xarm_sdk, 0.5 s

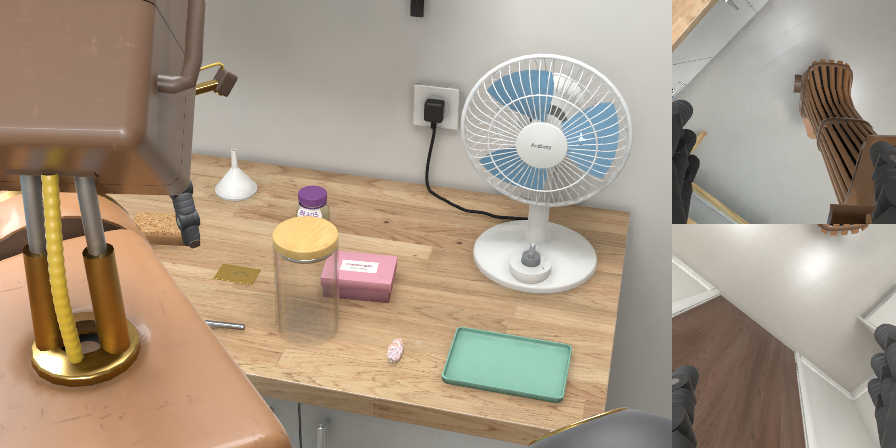R 435 -370 389, 0 0 -100, 0 100 0, 126, tips 0 -75 145, 23 74 147, 0 74 147, -23 74 147. L 233 336 476, 1 0 -100, 0 -100 0, 126, tips 0 76 145, 23 -74 147, 0 -74 147, -23 -74 147. Camera -95 -657 1100, 40 74 -54, 88 -48 -1
right.set_servo_cartesian([434.9, -370.0, 389.4, 179.9, 0.0, -180.0])
right.set_gripper_position(850)
right.move_thumb(0.0, -75.3, 145.1)
right.move_index(23.0, 73.6, 146.7)
right.move_middle(0.0, 73.6, 146.7)
right.move_ring(-23.0, 73.6, 146.7)
left.set_servo_cartesian([232.7, 336.5, 476.1, 179.8, -0.4, 0.0])
left.set_gripper_position(850)
left.move_thumb(0.0, 75.8, 144.9)
left.move_index(23.0, -74.1, 146.5)
left.move_middle(0.0, -74.1, 146.5)
left.move_ring(-23.0, -74.1, 146.5)

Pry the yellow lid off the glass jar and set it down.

right.set_servo_cartesian([435.3, -369.5, 389.3, 179.9, 0.0, -180.0])
left.set_servo_cartesian([294.7, 361.8, 489.8, 177.5, -7.9, -2.0])
